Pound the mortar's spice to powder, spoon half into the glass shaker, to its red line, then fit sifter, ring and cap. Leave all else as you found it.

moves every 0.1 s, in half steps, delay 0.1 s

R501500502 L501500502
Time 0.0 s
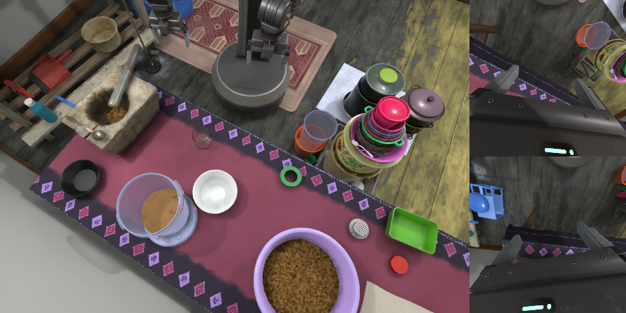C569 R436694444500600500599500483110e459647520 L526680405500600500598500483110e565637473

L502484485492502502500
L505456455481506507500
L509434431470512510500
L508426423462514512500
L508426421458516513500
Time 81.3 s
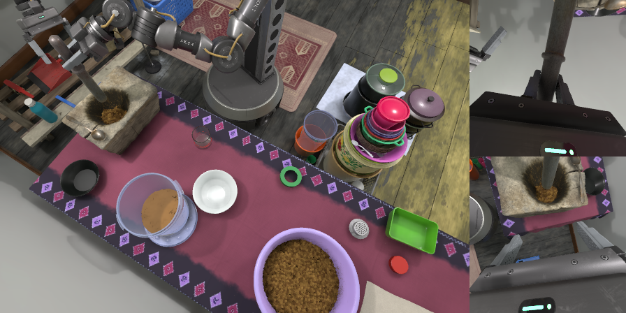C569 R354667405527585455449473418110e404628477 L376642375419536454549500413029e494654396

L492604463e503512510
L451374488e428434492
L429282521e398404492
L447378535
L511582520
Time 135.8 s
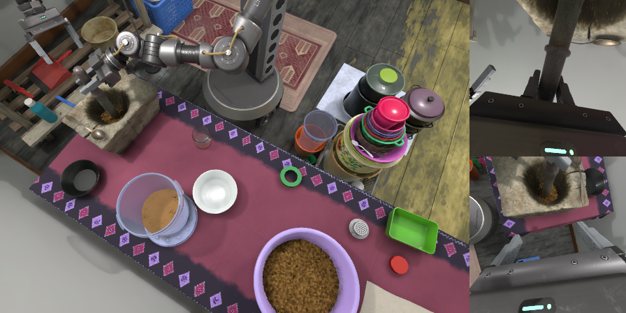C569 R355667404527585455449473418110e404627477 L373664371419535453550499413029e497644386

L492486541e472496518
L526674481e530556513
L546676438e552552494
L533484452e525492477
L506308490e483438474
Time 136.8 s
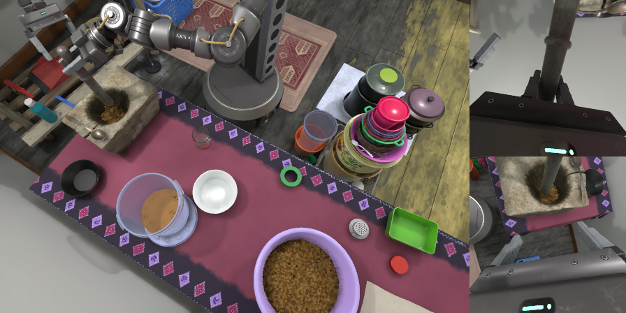C569 R355666407527585454449472419110e404627478 L373654373418534454549501413029e496641385

L447314489e429414498
L436320503e420416511
L473480514e462484521
L537670513e528572519
L574676505e561582502
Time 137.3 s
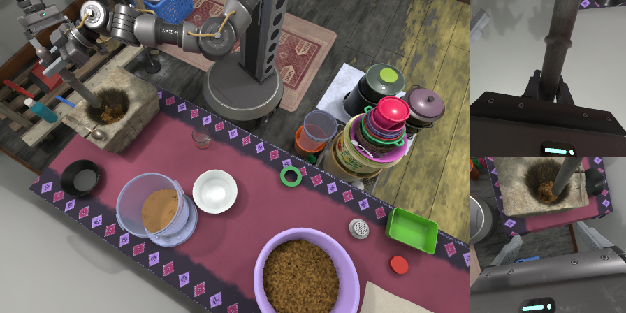C569 R355666406527585455449472418110e404626478 L364643368418534454549500413029e487633387

L560480499e539506475
L520306499e493436467
L500320500
L508488508
L526682505e528570521
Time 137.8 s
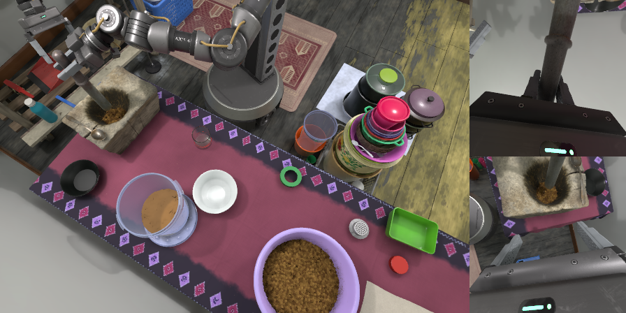C569 R355667405527585455449473418110e404626477 L373641367418535454549500413029e495635382

L536688486e534566518
L520484457e507484486
L495312443e474414466
L485324444e464416474
L493486483e481486505
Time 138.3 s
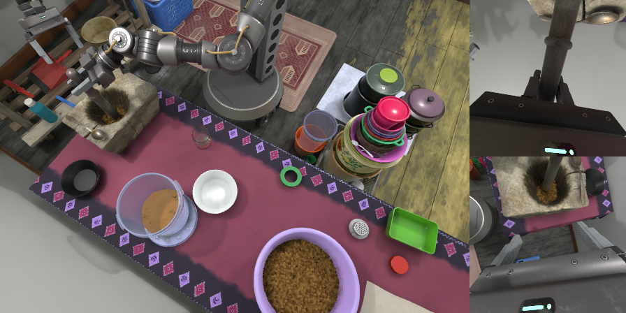C569 R355667405527585455449473418110e404627477 L375650360418535454550500413029e499637381

L511670534e506574538
L525672562e514584538
L526476549e506508500
L520308513e488436470
L516320498
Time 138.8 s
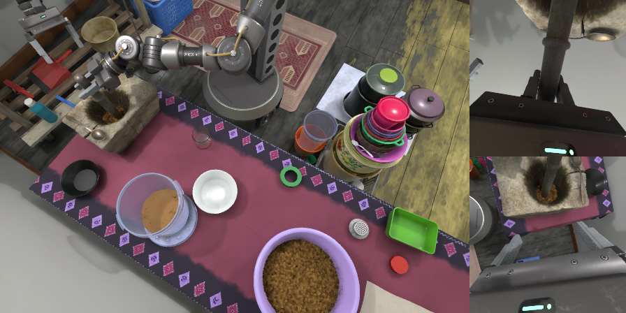C569 R355667405527585455449473418110e404627478 L376662365418536454549501413029e500643384

L515490510
L511676526e514566529
L517708524e521576534
L533538501e526516495
L549340472e522446457
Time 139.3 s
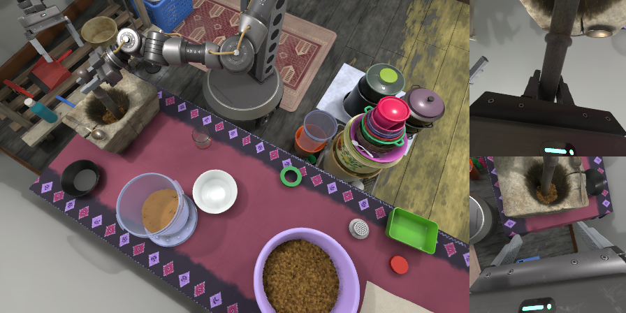C569 R355667405527585455449473418110e404627478 L378665368418534454549501413029e502645384

L550314455e519436454
L545388461e517462471
L513556494e510520506
L468674529e479564547
L454674552e458562559
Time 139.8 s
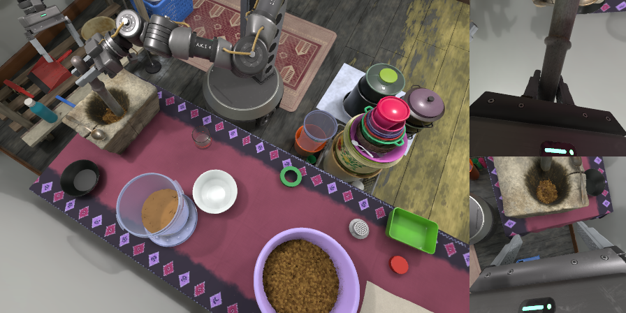C569 R355666405527585455449473418110e404627477 L387645361418535454549500413029e509639376

L477488537e463500518
L506320515e470440479
L518308504e477440475
L515412510e486474493
L497590521e498528517
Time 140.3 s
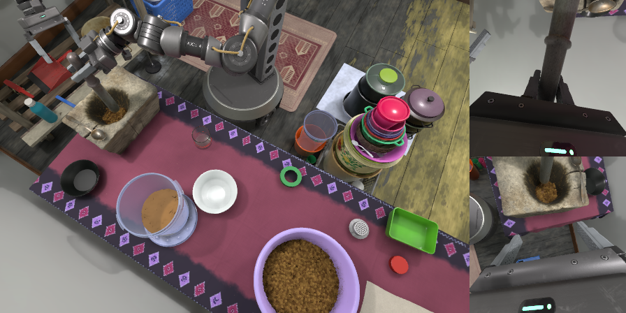C569 R355667405527585455449473418110e404626478 L381642367418535454549500413029e502639380

L478708525e491564544
L493672527e494556539
L525476522e507500496
L554336525e516466469
L557316514e513464470
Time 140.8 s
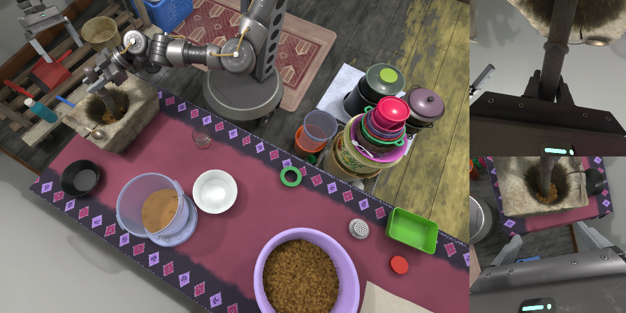C569 R355667405527585455449473418110e404626478 L381665372419535453549499413029e504646383

L560388515
L525522510
L478622494
L446698483e471538539
L455606485e460516529
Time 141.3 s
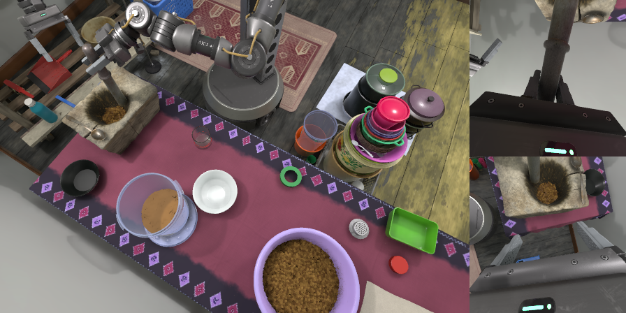C569 R355666406527585455449473418110e404626477 L388652374418535454549501413029e508644380

L478414502e462468498
L501302512e464442483
L504308514e465448487
L504434514
L485600506
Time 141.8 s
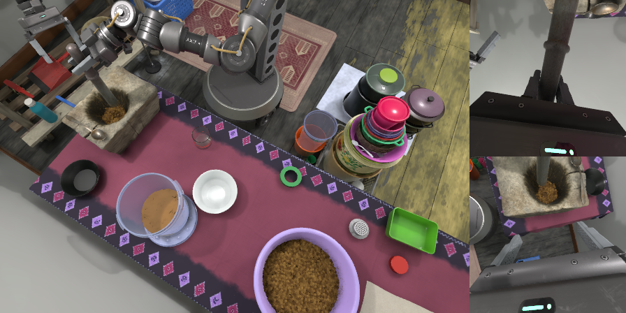C569 R355667405527585455449473418110e404626477 L382642372419535454549500413029e501640381

L469708492e490552540
L478648489e485534531
L494422491e480468493
L506296500e474434474
L506312498
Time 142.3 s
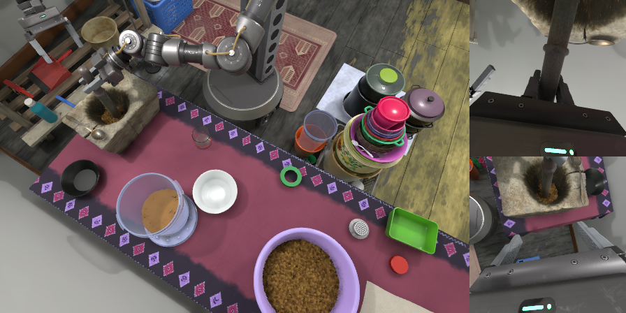C569 R355667405527585455449473418110e404626477 L377663371419536454549499413029e500644384

hold
L503488505
L500490500
L503488505
L513490550
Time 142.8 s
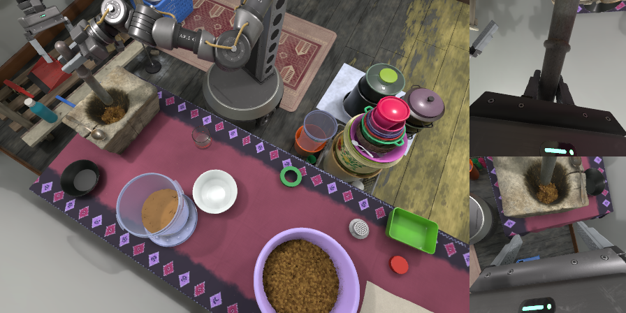C569 R355667405527585455449473418110e404627478 L377641370418535454549500413029e498637382

L520502598
L513586571e502524514
L498690494e511540518
L496672439e513528509
L493476458e492484494
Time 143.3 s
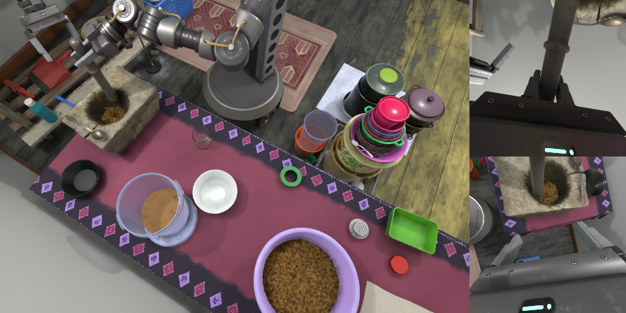C569 R355666406527585455449472418110e404626478 L378656380419534453550499413029e499641384

L491306496e471440483
L494310518e466448490
L501450512e483488505
L497640490e501540520
L493722465e502564537
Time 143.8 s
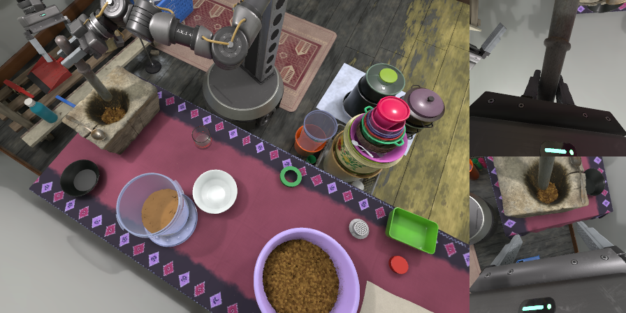C569 R355666406527585455449472418110e404627477 L376641376418534454549499413029e496636382

L479574485e477514523
L461344525e439440506
L453304556e428430511
L465402549e446462521
L510608508e506534515
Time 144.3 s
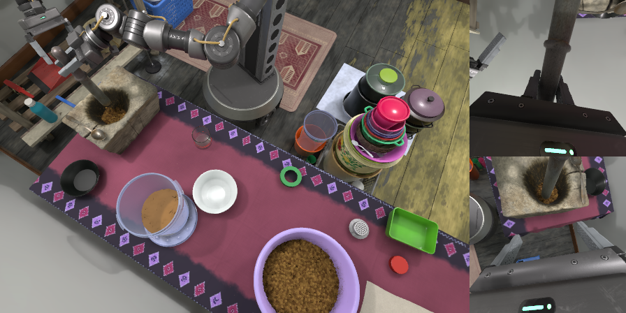C569 R355667405527585455449473418110e404627477 L368643375418534454549500413029e490634385

L551704459e551570503
L557580450e548528479
L523352477e504452470
L497294503e476432480
L500400506e480466495
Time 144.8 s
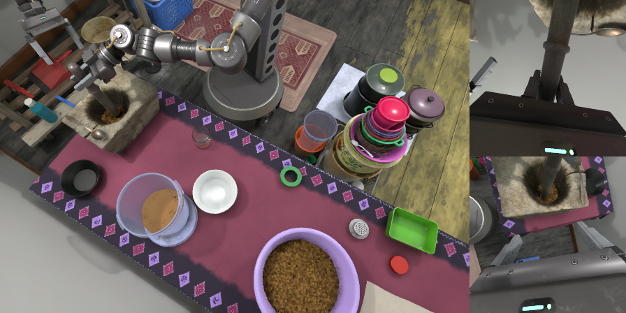C569 R355667404527585456449473418110e404627477 L373655370418535454549500413029e495638383

L514616496e512542513
L523720471e524576527
L504586460e499518511
L464342466e452422490
L444298484e429406498
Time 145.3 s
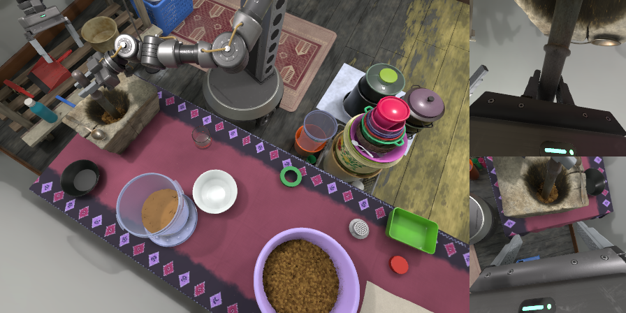C569 R355667405527585455449473418110e404626478 L373666367419535454549500413029e497641384

L456402499e442448516
L510606516e500546523
L560702521e544596519
L568572513e547544490
L534342503e510450466
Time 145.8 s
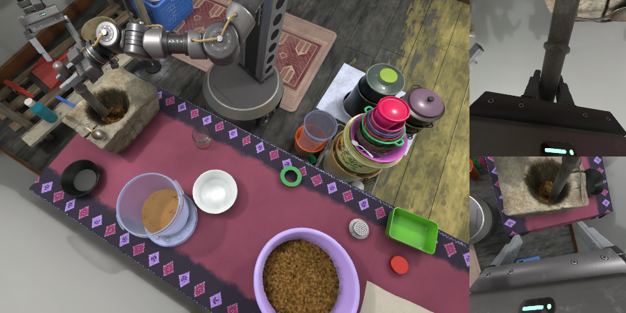C569 R355667406527585455449473418110e404627478 L369663367419535454550500413029e493639386

L508298498e484428471
L505402505e487464489
L520616511e516548514
L534718503e529586530
L533584475e521530503
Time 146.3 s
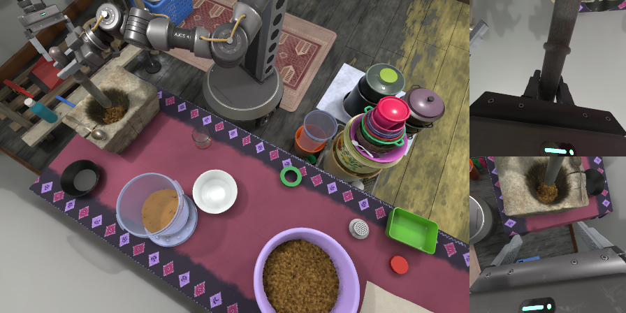C569 R355666406527585455449472418110e404627478 L373648367418534454549501413029e497635381

L513344447e495432466
L502298437e481408462
L497398459e480450487
L502608514e494544524
L505700557e497592551
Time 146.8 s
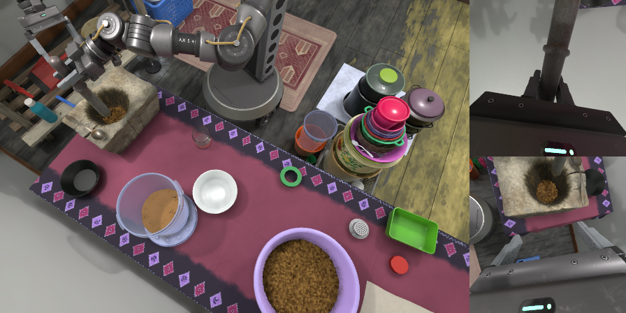C569 R355666406527585455449473418110e404626477 L376643357418535454549500413029e499631378

L513570563e500544523
L515340531e490452480
L519286501e487424466
L516396506e491466488
L511606520e505542519
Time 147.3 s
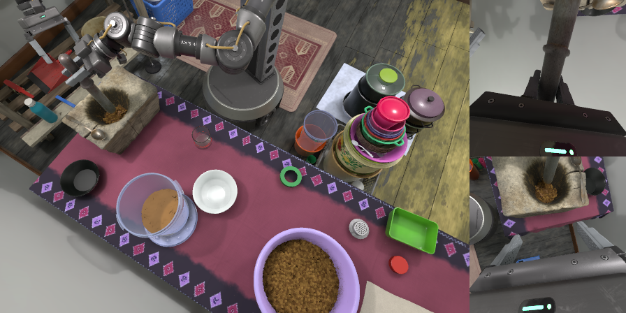C569 R355667405527585455449473418110e404626477 L377642365418534454549500413029e500633378

L503724528e506584544
L522636521e516552521
L540412494e524476473
L557294472e527432447
L556324468e524444458
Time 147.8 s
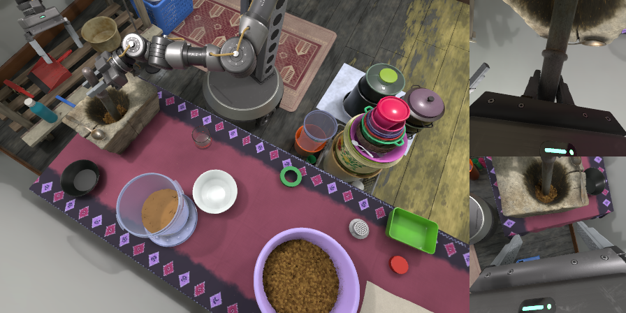C569 R354667405527585455449473418110e404626478 L381663367419535454549500413029e505642380

L540450481e523486484
L493596506e499536519
L451692528e461568556
L451630540e449548551
L481426528e462478506
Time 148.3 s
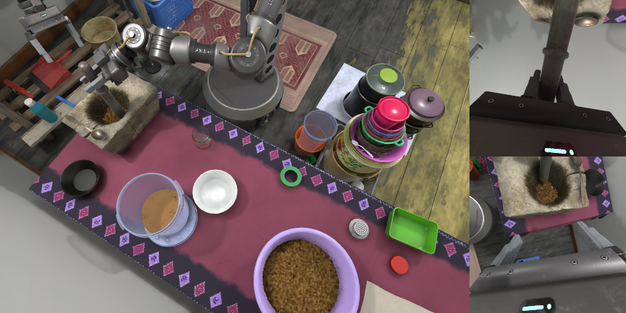C569 R355667405527585455449473418110e404627477 L384662365418535454549501413029e507642379

L509288512e472430474
L515312508e478442479
L514448513e487488499
L489612520e496536522
L472712518e484566548
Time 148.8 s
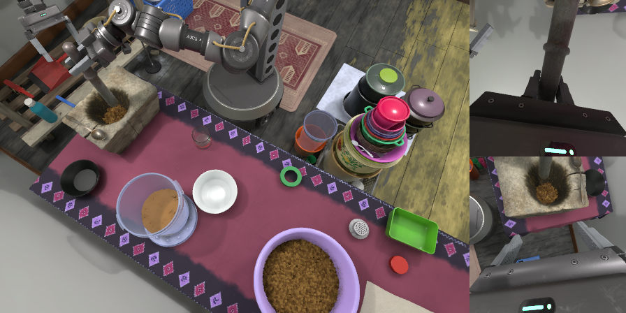C569 R356666406527585455449472418110e404627477 L382642369419535454549500413029e502636378

L492648523e489548536
L526446528e506492492
L551312536e514458467
L555310529e509464473
L553396527e513490486
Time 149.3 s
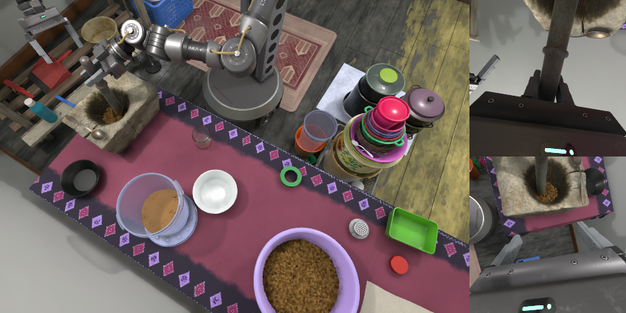C569 R355667405527585455449473418110e404626477 L383654374419535454549500413029e504641380

L519538509e514510498
L473634484e495520514
L450696468e471538539
L461588477e464516528
L482396501e468466496
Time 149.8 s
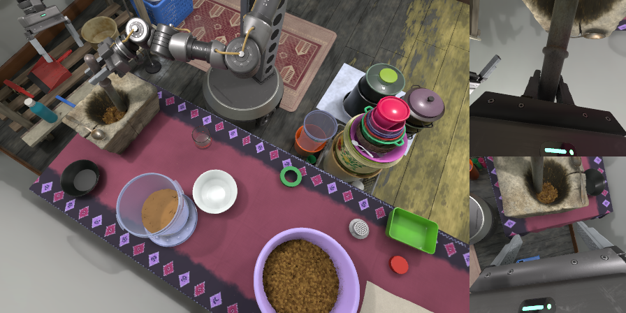C569 R355667405527585455449473418110e404627478 L383665373418535454550500413029e505644381

L500284515e468438480
L504318515e472450487
L501450510e482486503
L485618498e493530520
L473718484e486558541
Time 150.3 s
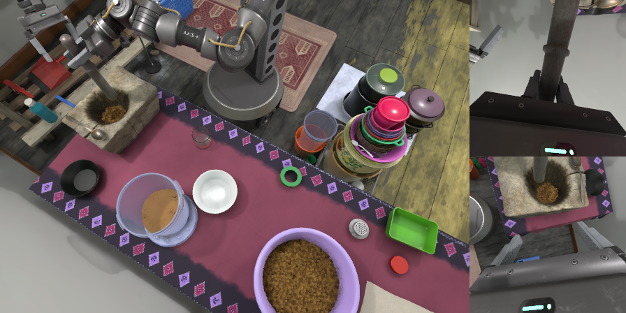C569 R355666406527585455449472418110e404626477 L380641374418535454549500413029e500636380

L483628484e484530527
L497396490e480460489
L506282500e480430472
L508316500e478442481
L510434506
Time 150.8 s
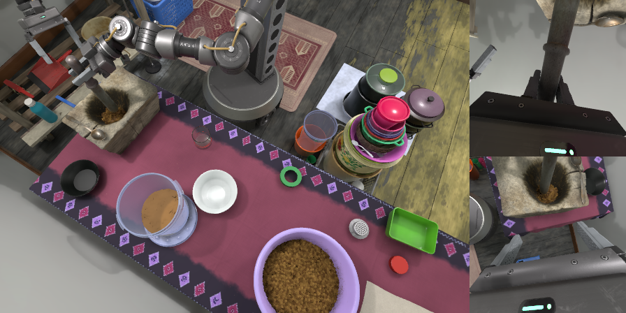C569 R355667405527585455449473418110e404626477 L376648370418534454549500413029e498636381

hold
hold
hold
L506490562
L508512606
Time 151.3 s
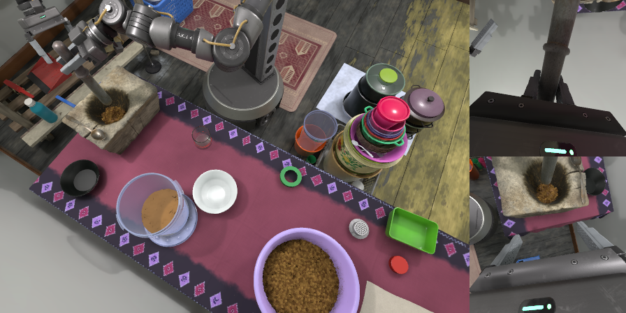C569 R355667405527585455449473418110e404627477 L376641370418535454549500413029e497634380

L505612571e492534523
L504712478e513550519
L508630438e516520500
L501408465e494466485
L493290504e474436482
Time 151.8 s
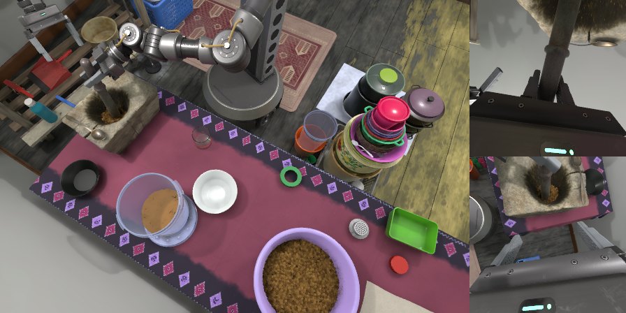C569 R355667406527585455449473418110e404627478 L377667374419534452550497414030e498641383

L496338516e472456495
L501514512e488506509
L501682481e505556526
L495702464e498558532
L474500486e467488515
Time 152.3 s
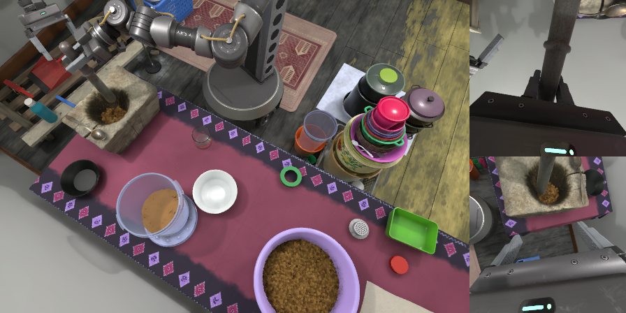C569 R355666406527585454449472418110e404627478 L375653374418534454549501413029e497636382

L450312530e432426508
L445320550e426430518
L475462538e459486523
L530658496e523562515
L564682462e555570496
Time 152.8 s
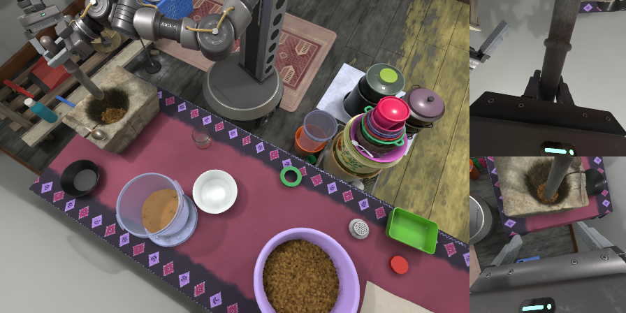C569 R355666407527585454449472418110e404627477 L365643377418534454549500413029e487631386

L553508465e538502473
L516316490e498436468
L496310507e477436483
L504466507e492490500
L521670494e518564520
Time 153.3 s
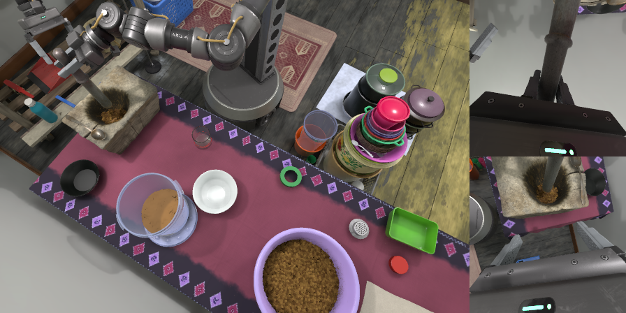C569 R355667405527585455449473418110e404627477 L372641370418534454549500413029e494630380

L527702470e523574523
L499518459e490492503
L463324464e449412489
L449318470e435408499
L472462495e460474515
